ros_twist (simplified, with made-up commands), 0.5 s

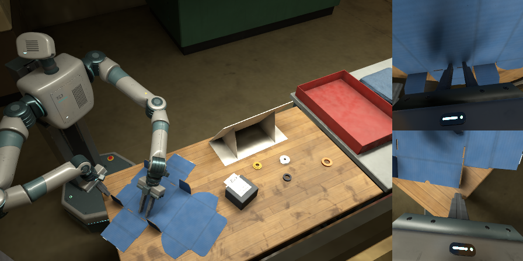R 481 -216 44, 14 14 -98, -2 -99 -14, 0. L 692 -189 19, -1 -55 -84, 100 -2 0, 30. Base. Camera 1301 -605 1348, -38 55 -74, 84 55 -3

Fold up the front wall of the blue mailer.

right_twist: {linear: {x: 0.068, y: -0.003, z: 0.050}, angular: {x: 0.01, y: 0.07, z: 0.00}}
right_gripper: {position: 0.000}
left_twist: {linear: {x: 0.000, y: 0.000, z: 0.000}, angular: {x: 0.00, y: 0.00, z: 0.00}}
left_gripper: {position: 0.030}
cmd_vel: {linear: {x: 0.000, y: 0.000}, angular: {z: 0.000}}
